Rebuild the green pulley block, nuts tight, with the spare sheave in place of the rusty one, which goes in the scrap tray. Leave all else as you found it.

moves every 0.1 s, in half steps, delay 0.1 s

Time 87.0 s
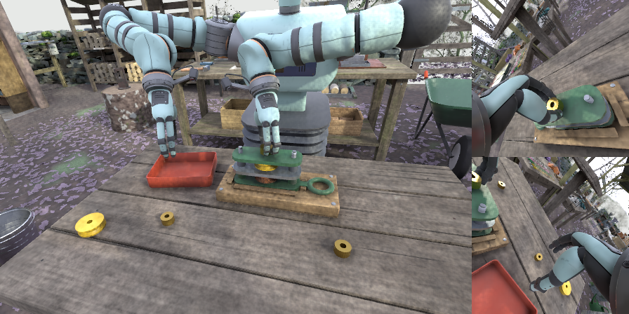C530 R461559367500600500512500401072t512497604i518581605m503582605e414498449 L512563365499600499480501598021t512478604i518444605m503444604e579506369

L503498500503562500500
L503498503503584500500t499502500i500498500m500498500
L503498503500592500500t499502500i500498500m500497500
L504498501499596502500t499503500i500497500m500497500
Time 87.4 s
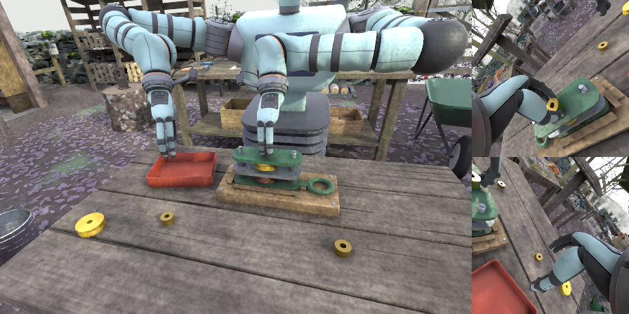C530 R461559367500600500512500401072t512497604i518581605m503582605e414498449 L512563365500600501523499597025t513480605i518443605m503443604e590520367

L503498503500598500500i500498500
L503498503500598500500t500498500i500500501m500500501
L503498503502596501500t501494499i500502500
L503498500502594501500t500498500i500500501m500500501
